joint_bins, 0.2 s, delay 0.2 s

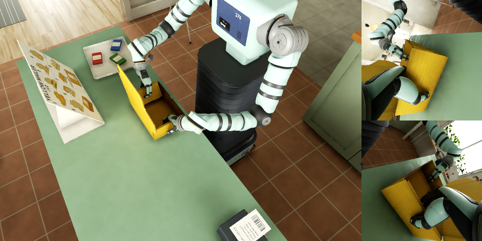R joints 27 27 -20 102 83 -89 -32, 471 -118 871, 31 0 -95, 5 100 2, 31, tips 14 19 104, 17 63 105, 3 62 105. L joints 23 18 -13 96 81 -85 -57, 486 107 845, 45 -12 -89, 9 99 -9, 5, tips 11 -32 103, 18 -49 105, 4 -50 105. Torso joints 285. Base. Camera 763 625 1775, -31 -47 -83, -82 57 -1

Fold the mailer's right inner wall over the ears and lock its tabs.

126 128 126 132 118 129 128 71 128 128 128 128 127 128 128 128 128 128 128 128 128 128 128 128 1 128 128 128 128 128 128 128 128 128 128 128 128 128
